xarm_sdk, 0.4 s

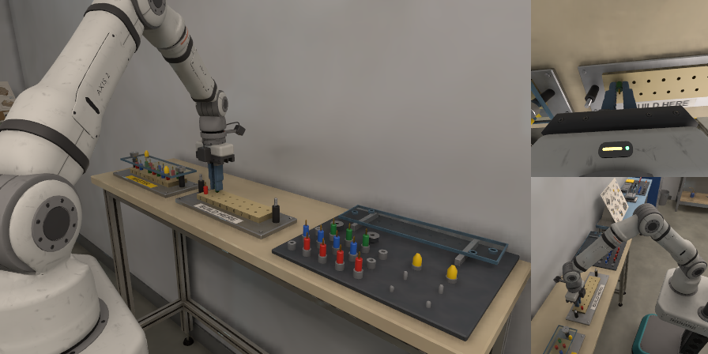R 535 357 47, 0 0 -100, 15 -99 0, 11. Base. Camera 48 -515 373, 58 76 -29, 80 -61 -1
arm.set_servo_cartesian([534.9, 356.8, 47.1, 179.8, -0.1, 8.4])
arm.set_gripper_position(82)
base.move(0.0, 0.0, 0.0)

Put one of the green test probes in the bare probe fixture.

arm.set_servo_cartesian([535.2, 357.1, 42.3, 180.1, 0.3, 8.4])
arm.set_gripper_position(201)
base.move(0.1, 0.0, 0.0)
